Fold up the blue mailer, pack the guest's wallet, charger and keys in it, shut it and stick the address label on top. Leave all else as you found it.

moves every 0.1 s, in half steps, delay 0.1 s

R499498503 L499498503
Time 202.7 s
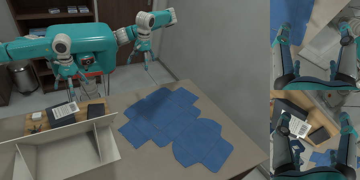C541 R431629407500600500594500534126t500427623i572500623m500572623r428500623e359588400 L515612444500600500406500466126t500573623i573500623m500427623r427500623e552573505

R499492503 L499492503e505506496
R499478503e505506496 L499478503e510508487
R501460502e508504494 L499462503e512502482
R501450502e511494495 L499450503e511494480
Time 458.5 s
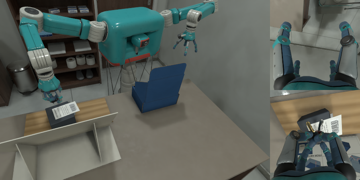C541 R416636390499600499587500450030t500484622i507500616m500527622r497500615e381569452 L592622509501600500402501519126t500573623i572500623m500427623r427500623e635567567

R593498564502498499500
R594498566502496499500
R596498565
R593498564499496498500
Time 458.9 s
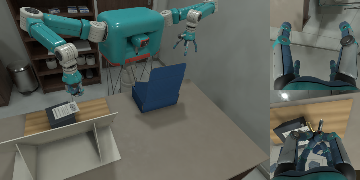C541 R437636404499600500588500453030t500484622i507500616m500527622r497500615e382569450 L592622509501600500402501519126t500573623i572500623m500427623r427500623e635567567

R593498564
R593498564502496499500
R593498564
R595500564500498500500e571498428
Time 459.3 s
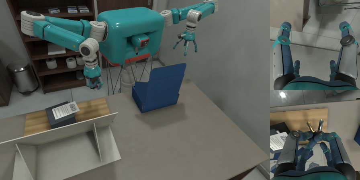C541 R457636418500600500589500455030t500484622i507500616m500527622r497500615e389569439 L592622509501600500402501519126t500573623i572500623m500427623r427500623e635567567

R595500564500496500500
R594500562
R596502556502498499500
R598502551499496498500
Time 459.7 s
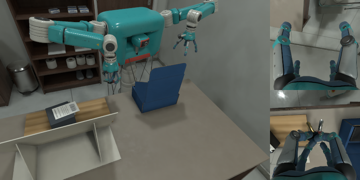C541 R478637431499600500590500457030t500484622i507500616m500527622r497500615e407569423 L592622509501600500402501519126t500573623i572500623m500427623r427500623e635567567

R603502541499496498500
R605502531e627502467
R607504515502498499500e619504479
R607506502502496499500e611510489
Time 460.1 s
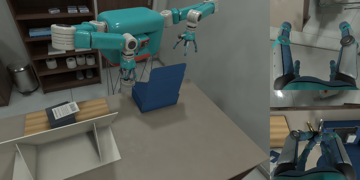C541 R500638440500600500591500459030t500484622i507500616m500527622r497500615e435570413 L592622509501600500402501519126t500573623i572500623m500427623r427500623e635567567

R602510484
R592514471499498498500
R576516463
R558516464499498498500
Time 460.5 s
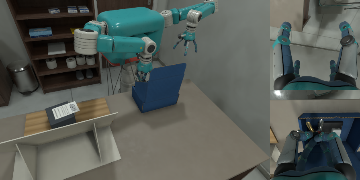C541 R522641437500600500592500461030t500484622i507500616m500527622r497500615e456573411 L592622509501600500402501519126t500573623i572500623m500427623r427500623e635567567

R539512470
R525508478
R510502489
hold
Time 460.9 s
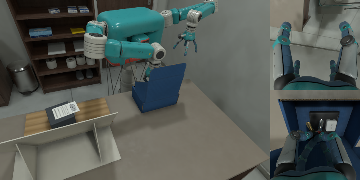C541 R532644431500600500592500462030t500484622i507500616m500527622r497500615e463577412 L592622509501600500402501519126t500573623i572500623m500427623r427500623e635567567

hold
hold
R499514503
R499532503
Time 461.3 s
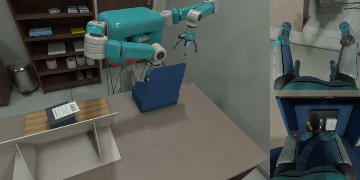C541 R532644430500600500592500462030t500484622i507500616m500527622r497500615e463577412 L592622509501600500402501519126t500573623i572500623m500427623r427500623e635567567

R499552503
R500564500e510530498
R500566500
R500556500
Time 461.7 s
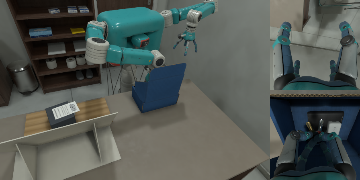C541 R532655430500600500592500462030t500484622i507500616m500527622r497500615e465583411 L592622509501600500402501519126t500573623i572500623m500427623r427500623e635567567

R499542503
R498526501
R498516501
R499508503
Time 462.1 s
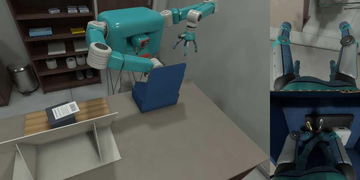C541 R532665430500600500592500462030t500484622i507500616m500527622r497500615e466588411 L592622509501600500402501519126t500573623i572500623m500427623r427500623e635567567

R499504503
hold
hold
R498500501t500511494i498500499m500481492r501500499
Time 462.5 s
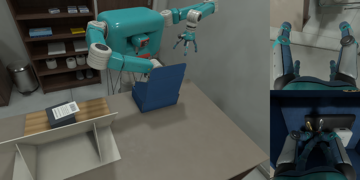C541 R533666430501600500592499462030t500484622i507500616m500527622r497500615e466589411 L592622509501600500402501519126t500573623i572500623m500427623r427500623e635567567

R498496501t500501498i509500504m500490497r490500504
Rt500489500i521500506m500501500r477500507
R499494503t500485501i524500506m500505501r474500507
Rt500485502m500507502
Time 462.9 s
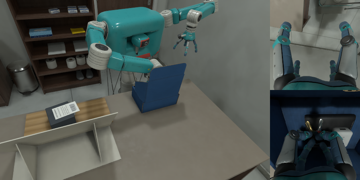C541 R532666430500600500592500462031t500481622i514500619m500525622r488500619e466589411 L592622509501600500402501519126t500573623i572500623m500427623r427500623e635567567

R498494501t500491501i509500502r488500502
R500484500t500498501r495500501
R500470500t500501500
R499454503
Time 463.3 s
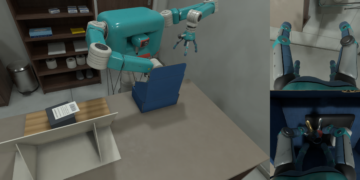C541 R532664430500600500592500462051t500467623i531500623m500532623r469500623e466588411 L592622509501600500402501519126t500573623i572500623m500427623r427500623e635567567

R499446503
R498460501
hold
hold
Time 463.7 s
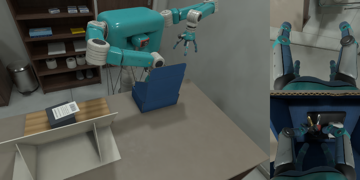C541 R532656430501600500592499462050t500468623i531500623m500532623r468500623e464583411 L592622509501600500402501519126t500573623i572500623m500427623r427500623e635567567

hold
R499490503t500492500i509500500m500508500r492500500
R497478503500498500500t500483500i517500500m500516500r484500500
R494466507500490500500t500477500i524500500m500523500r477500500
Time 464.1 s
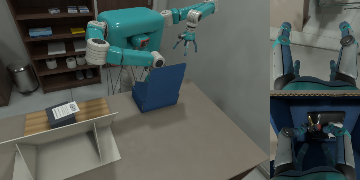C541 R532654430500600500592500462058t500464623i535500623m500536624r465500623e464583411 L592622509501600500402501519126t500573623i572500623m500427623r427500623e635567567

R488456514500482500500t500478500i523500500m500523500r477500500e490472502
R481442521500472500500m500516499e486462504
R474434526498462501500
R469432533500452500500
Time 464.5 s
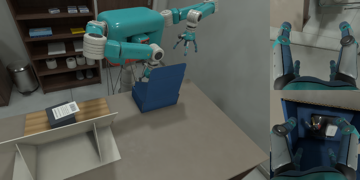C541 R530644433500600500597500477106t500440624i560500624m500560624r440500624e462577411 L592622509501600500402501519126t500573623i572500623m500427623r427500623e635567567

R465432539500444500500
R464432542500440500500
R461434541500440500500
R460436539501438502500
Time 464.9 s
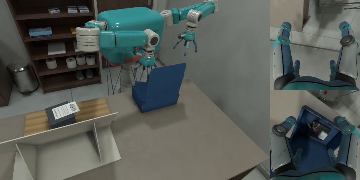C541 R522630442501600500598499519109t500439623i561500623m500561623r439500624e456570412 L592622509501600500402501519126t500573623i572500623m500427623r427500623e635567567

R460440533499438503500
R458454518500440500500e466480506
R453468503500440500500
R448484485500440500500
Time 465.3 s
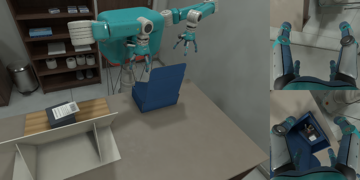C541 R513619447501600500580500560109t500439623i561500623m500561623r439500624e450565413 L592622509500600500402500519126t500573623i572500623m500427623r427500623e635567567

R445498469501438502500
R444510457501440502500
R445516449500442500500
R451516456500450500500
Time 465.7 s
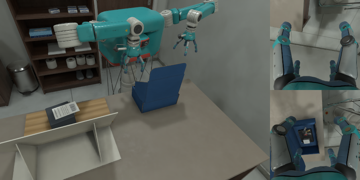C541 R502620439500600500546500589109t500439623i561500623m500561623r439500624e436568413 L592622509500600500402501519126t500573623i572500623m500427623r427500623e635567567

R460512463498460501500
R472508475498472501500
R482504484500480500500
R491500493
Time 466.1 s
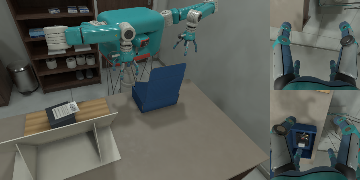C541 R494622432500600500521500598109t500439623i561500623m500561623r439500624e424572415 L592622509501600500402501519126t500573623i572500623m500427623r427500623e635567567

hold
hold
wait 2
B500500495
B500500481
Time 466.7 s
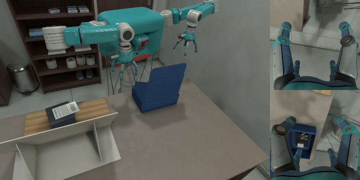C541 R493623432500600500518500598109t500439623i561500623m500561623r439500624e423572415 L592622509501600500402501519126t500573623i572500623m500427623r427500623e635567567

B500500462
R496498502 B500499449
L499498498 B500497445
B500496449
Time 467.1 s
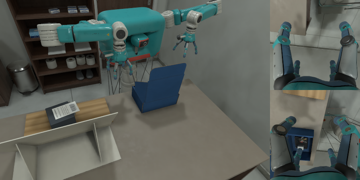C541 R485623433500600500527500596109t500439623i561500623m500561623r439500624e413572423 L590622501501600499404501528126t500573623i572500623m500427623r427500623e638567555

L500498500 B500495462
B500493481
hold
R501496502 L500496504
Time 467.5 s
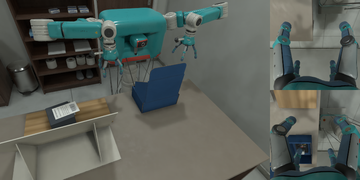C541 R475623435500600500538500593109t500439623i561500623m500561623r439500624e402572433 L587622491500600500408501538126t500573623i572500623m500427623r427500623e640567539

hold
hold
hold
R504498494498496494500 L502498490494504502500t500492500i493500500m500508500r508500500 B500500500
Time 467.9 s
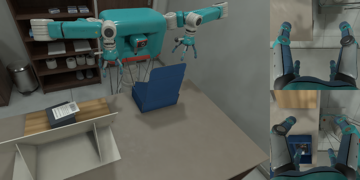C541 R475623435500600500538500593109t500439623i561500623m500561623r439500624e402572433 L587622491500600500408501539126t500573623i572500623m500427623r427500623e640567540

R508496483494490487500 L505496476487510506500t500491502i494500502m500506502r506500502
R513496470490482476500 L508496457476518510500t500487503i480500504m500520504r519500504
R518496462487476469500 L512496442469526513500t500498500i498500499m500503500r502500499
R520496456485474465500 L513496435465530515500m500500498
